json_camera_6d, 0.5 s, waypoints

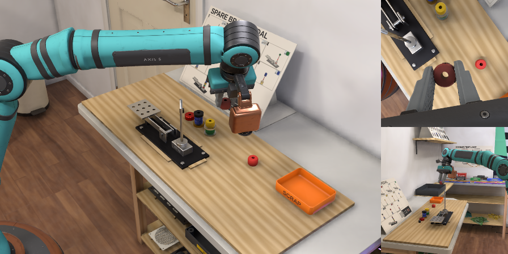R 91 -69 1244, -9 51 86, 97 -14 18, 27. Camera 887, -1 -82 -57
{"arm": {"position": [0.091, -0.069, 1.244], "rotation": [-0.214, -0.849, 0.483, 0.973, -0.140, 0.184], "gripper": 0.027}}

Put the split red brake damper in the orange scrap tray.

{"arm": {"position": [0.259, 0.049, 1.210], "rotation": [-0.213, -0.849, 0.483, 0.973, -0.140, 0.182], "gripper": 0.000}}
